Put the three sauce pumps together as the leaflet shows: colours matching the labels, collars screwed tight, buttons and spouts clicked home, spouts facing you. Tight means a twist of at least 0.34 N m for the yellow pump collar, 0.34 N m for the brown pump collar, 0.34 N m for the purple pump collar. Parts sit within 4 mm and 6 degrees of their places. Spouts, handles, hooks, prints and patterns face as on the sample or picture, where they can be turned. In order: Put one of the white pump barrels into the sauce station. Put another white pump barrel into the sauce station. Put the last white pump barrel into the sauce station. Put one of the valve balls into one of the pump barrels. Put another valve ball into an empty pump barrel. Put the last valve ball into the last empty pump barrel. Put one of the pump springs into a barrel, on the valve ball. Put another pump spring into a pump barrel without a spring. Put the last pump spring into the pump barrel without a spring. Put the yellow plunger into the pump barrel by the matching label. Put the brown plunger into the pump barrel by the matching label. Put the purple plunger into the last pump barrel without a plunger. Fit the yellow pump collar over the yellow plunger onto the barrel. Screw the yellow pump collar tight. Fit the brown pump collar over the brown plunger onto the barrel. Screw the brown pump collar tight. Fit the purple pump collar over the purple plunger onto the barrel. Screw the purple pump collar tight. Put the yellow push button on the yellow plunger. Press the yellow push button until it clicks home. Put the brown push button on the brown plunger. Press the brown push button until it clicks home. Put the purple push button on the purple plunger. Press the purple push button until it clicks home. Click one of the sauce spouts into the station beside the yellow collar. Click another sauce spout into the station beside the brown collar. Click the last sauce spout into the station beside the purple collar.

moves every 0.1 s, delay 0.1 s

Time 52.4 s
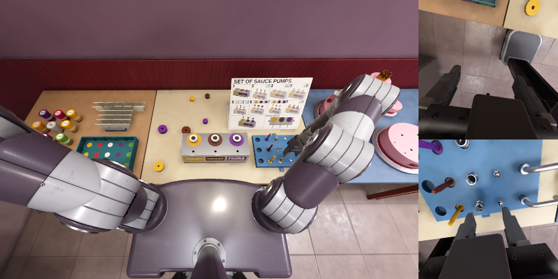C561 R603699334499600500600501500048e590577315 L393644287500600500600500499094e435533272 E500562

R507511498
hold
hold
hold
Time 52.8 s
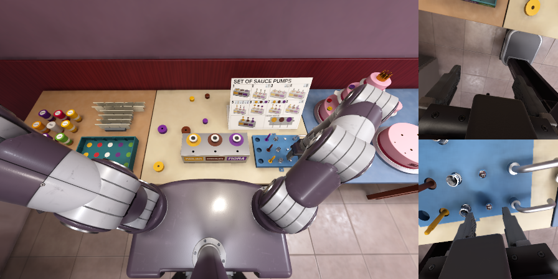C561 R606704333500600500600500500048e591580316 L393644287500600500600500499094e435533271 E500562

R501508499500500500484
R502517500
R501520500
R501518500
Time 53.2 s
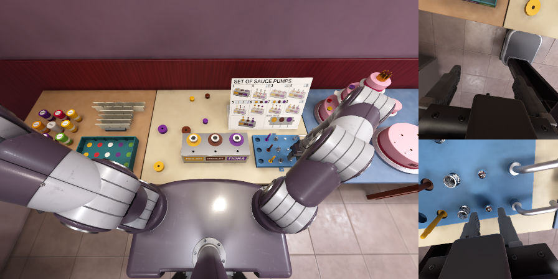C561 R607708333499600500600501500032e593585317 L393644287500600500600500499094e435533272 E500562

R500515499
R499511499
R499505499
hold
